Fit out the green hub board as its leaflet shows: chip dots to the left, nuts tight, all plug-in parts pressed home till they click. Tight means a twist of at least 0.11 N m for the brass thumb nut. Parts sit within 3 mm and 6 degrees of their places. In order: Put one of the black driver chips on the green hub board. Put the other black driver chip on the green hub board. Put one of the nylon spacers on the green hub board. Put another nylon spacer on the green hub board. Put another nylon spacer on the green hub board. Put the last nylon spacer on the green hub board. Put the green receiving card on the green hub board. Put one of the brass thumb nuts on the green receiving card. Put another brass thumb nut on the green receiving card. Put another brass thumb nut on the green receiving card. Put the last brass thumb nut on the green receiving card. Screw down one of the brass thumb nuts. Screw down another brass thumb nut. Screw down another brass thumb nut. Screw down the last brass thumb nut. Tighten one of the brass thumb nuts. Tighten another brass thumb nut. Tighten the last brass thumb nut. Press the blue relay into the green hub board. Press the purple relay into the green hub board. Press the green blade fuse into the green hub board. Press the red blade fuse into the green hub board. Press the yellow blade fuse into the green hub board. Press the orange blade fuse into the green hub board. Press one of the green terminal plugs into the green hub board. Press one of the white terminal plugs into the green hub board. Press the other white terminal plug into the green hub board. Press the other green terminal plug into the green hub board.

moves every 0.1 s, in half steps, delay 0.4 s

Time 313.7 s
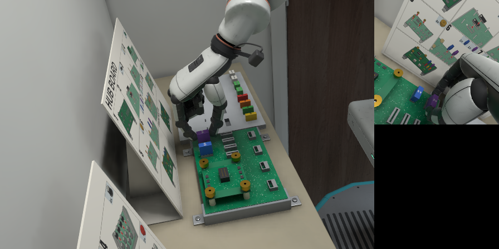C535 R486628421501600500401501490012t522543676i522587678m509564589r485561579l469560572e612523447

R504522501500500500500
R503522500
Rt502529490
R503520500
R503512500
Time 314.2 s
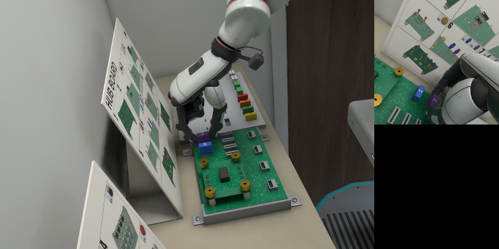C535 R486630421500600500401500490011t522543676i524586678m509564589r486561580l469560572e611524447

R504506501
R502500501
R502496501
hold
hold
Rt502522494i502478493
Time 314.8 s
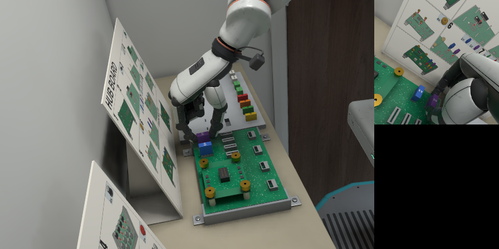C535 R486630421500600500401500490011t522543676i524587678m509564589r486561580l469560572e611524447

Rt501508498i501492498
Rt500499500i500501500
Rt500499500i501501500
Rt500498500i500501500
Rt500498500i500502500
Rt500495500i500506500m500499503r500499502l500499502
Ri499507499r500500505l500500504
Rt500498500i498505500m500497511r500499506l500498505
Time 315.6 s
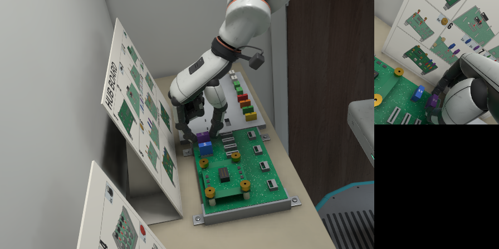C535 R486629421500600500401500490015t521540676i523589678m509564589r486561580l469560572e612524447

Rm500498511r500495506l501497508
Rm500499510r500496506
Rm500501506r500498506l500500504
Rm500500503r500501505l501500502
Rm500501503r500500503l501500502
Rr500500502
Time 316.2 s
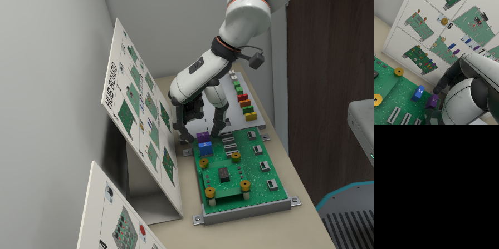C535 R486629421501600500401501490021t521537676i522597678m509561600r486557587l469557580e612524447

R502496501
R505480504l500499501
R511462509
R526452526
R543454545
